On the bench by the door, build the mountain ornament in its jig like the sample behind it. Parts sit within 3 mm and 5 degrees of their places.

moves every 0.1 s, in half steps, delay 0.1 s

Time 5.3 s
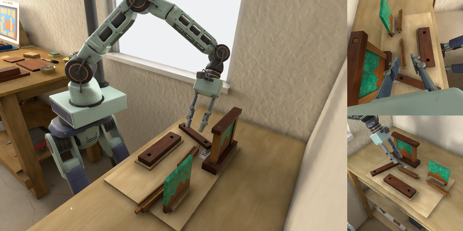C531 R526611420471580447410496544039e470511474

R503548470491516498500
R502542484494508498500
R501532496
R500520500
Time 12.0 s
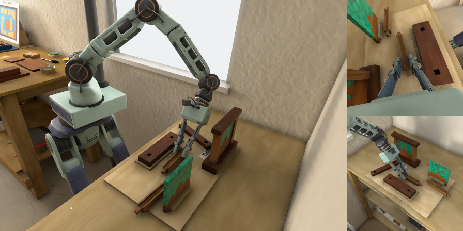C531 R514632411466576446416501554023e478519474

hold
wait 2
R500472500
R499446502504500498500
R495436506514500491500
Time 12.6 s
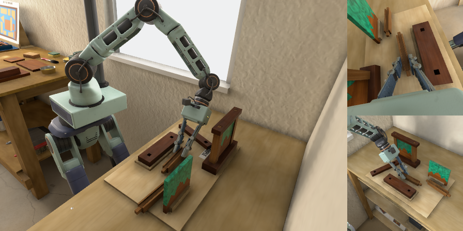C531 R514630411465576445416501554023e477518474

R491442508522502487500
R489450512527502483500
R489456512531502481500
R489458512531502481500
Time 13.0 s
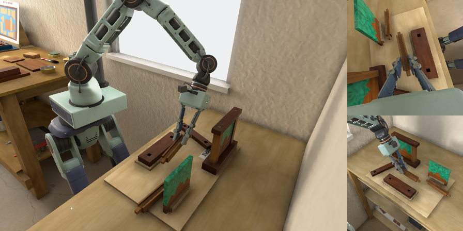C531 R513617412473587458416501555023e464506469

R491458513531500481500
R492458514533500479500
R489462512531502481500
R491466513530502480500
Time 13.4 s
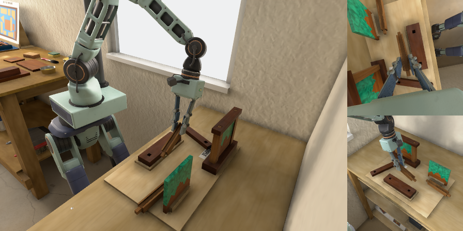C531 R510608415488597480417501555023e449496462

R491468513530500480500
R491470513531500481500
R491474513531500481500
R489478512531502481500
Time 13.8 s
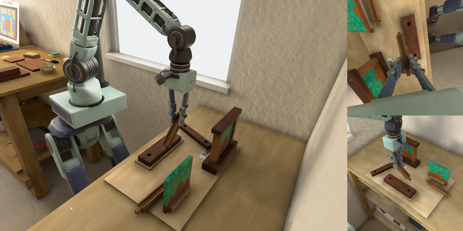C531 R508601418503600502417501556023e438492458

R489482515531502481500
R491484513531500481500
R491488513530500480500
R491492513530500480500
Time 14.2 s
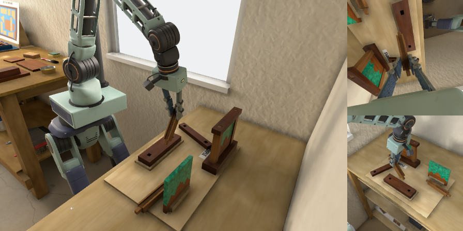C531 R506597421518595525418501557023e433491454

R491494513533500479500
R489496512533502479500
R489496512531502481500
R489494512529500481500
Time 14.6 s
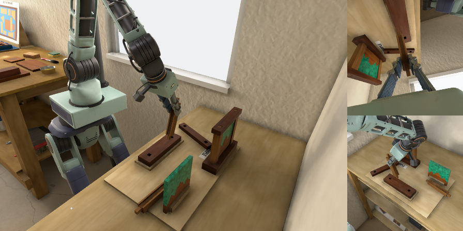C531 R504595424533583546418501558023e432492449

R492496511529500481500
R494502508523500485500
R496510505514500491500
R498512503
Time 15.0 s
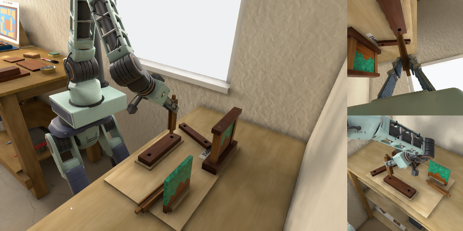C531 R502595426543567561419500558023e434494442

R499512502
R497508500500500500500
hold
R500500500
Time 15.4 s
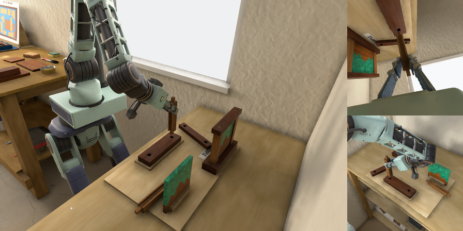C531 R502597426544564562418500558023e435495440

hold
hold
hold
R500502500
R502506501
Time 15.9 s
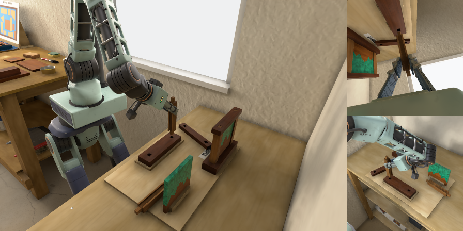C531 R502597426544564562418500558023e435495440

R503510502
R503512502500500503500
R503512502
R503510502
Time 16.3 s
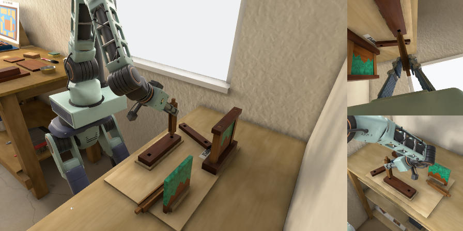C531 R502599427544565563419499558023e436496439

R502510501
R500510500
R500512500
R500512500
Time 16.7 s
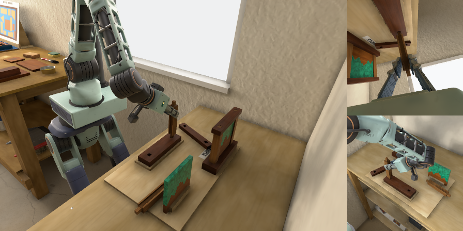C531 R503601427544565563418499558023e437497438

R500512500
R500510500
R500510500
R500510500
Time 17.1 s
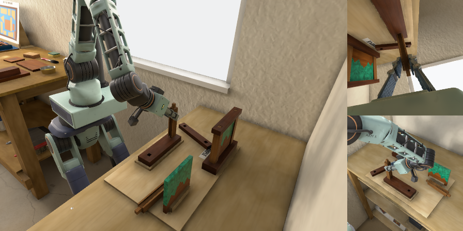C531 R503604427544565563419499558023e438498437

R500508500
R500504500
hold
R500502500
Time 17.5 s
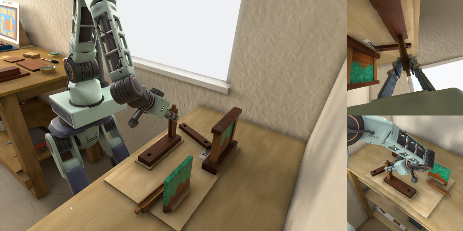C531 R503605427544565563418499558023e439498436

hold
hold
R500502500499500502521
hold
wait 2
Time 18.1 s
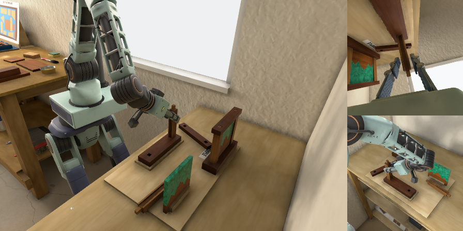C531 R503605427543565562418499558043e439498437

hold
hold
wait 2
R489486482
R477478461500500500496
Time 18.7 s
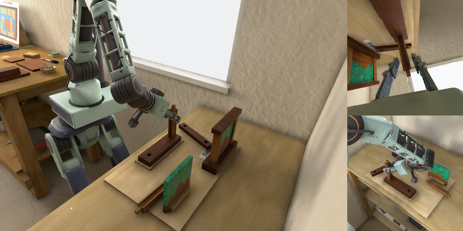C531 R502605427543565562418499558044e439498437

R468490439
R466512425499502502500
R466526411496504502500
R466532405
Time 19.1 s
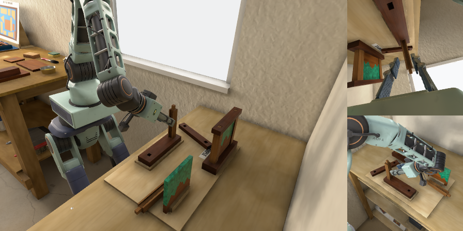C531 R496604415543566562419499559040e438500432

R469534403497504500500
R476534401496504502500
R483530401496504502500
R487530396496504502500
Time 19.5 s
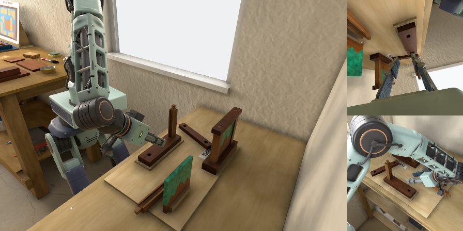C531 R489611394544568559420499560040e440508419

R490532396496504502500
R493530398497504500500
R497528399497504500500
R499526407497504500500
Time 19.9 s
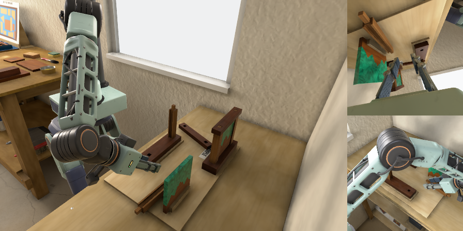C531 R487617371544569557422499562040e441522405

R500522426497504500500
R502516450497504500500
R503508470
R502504484
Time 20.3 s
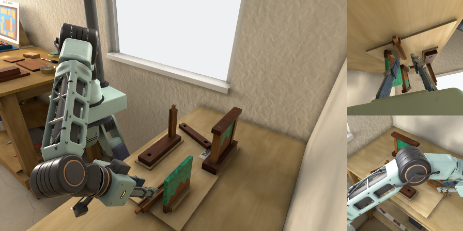C531 R486622355545570555423499564040e440536395

R502502494
R501500498
hold
hold
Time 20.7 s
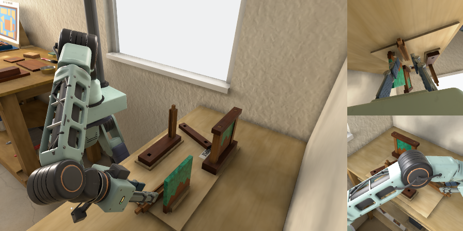C531 R486623353545571554423500564040e440538394

R500518500
R501538498499500502500
R501544498
R502536501
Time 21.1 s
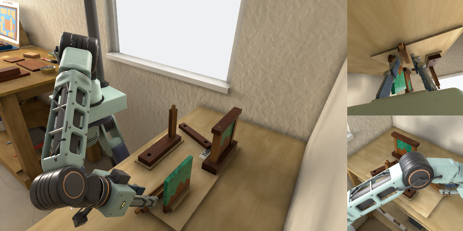C531 R486628352545571554423499564040e440540393

R500522500
R500514500
R500508500
hold
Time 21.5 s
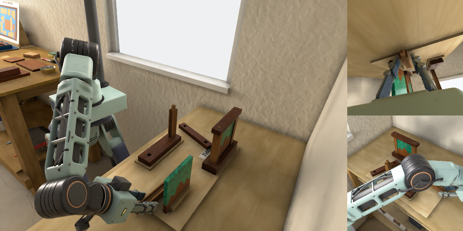C531 R486633352545571554423499564040e440543392

hold
R500500500500500500460
hold
hold
hold
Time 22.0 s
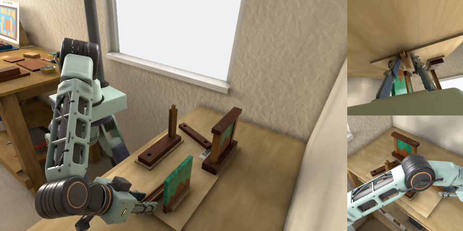C531 R486633353545571554423499564035e440543392

hold
hold
hold
hold
R499472502
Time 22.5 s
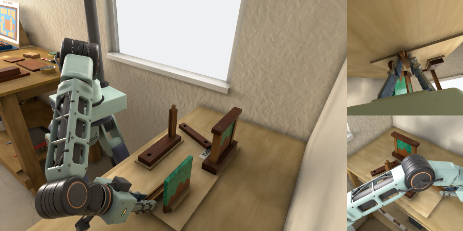C531 R486633353545571554423499564023e440543392

R499446504498500503500
R500436517487500511500
R501440533478500516500
R501448543473498520500
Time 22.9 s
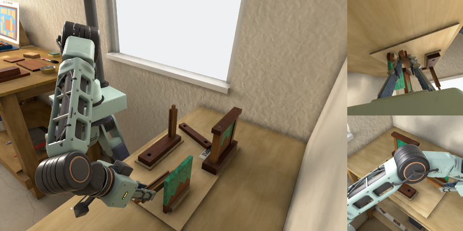C531 R486622355542577549424500565023e441534397

R499454542472496521500e527414595
R501458543473498523500
R501458543473498523500
R501456543471498523500
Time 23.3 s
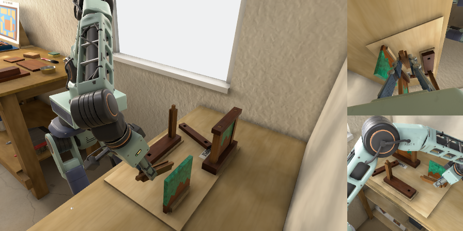C531 R487612364528591532423501564023e446514417

R499458542471498523500
R499464542472498524500
R499468542473498523500
R501472543473498523500
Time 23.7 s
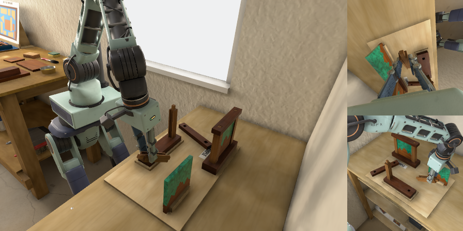C531 R487604374511599511422502562023e446501438

R500474544472498524500
R501478543472498524500
R501480543471498523500
R501484543471498523500
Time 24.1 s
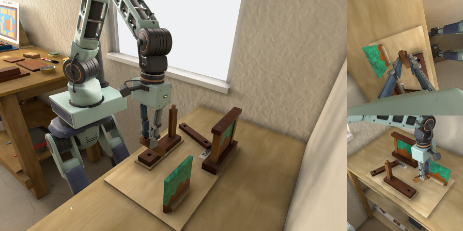C531 R487598383494599489421502561023e443495453

R498488543471498523500
R499492542471500523500
R499494542472500521500
R501494543473498523500
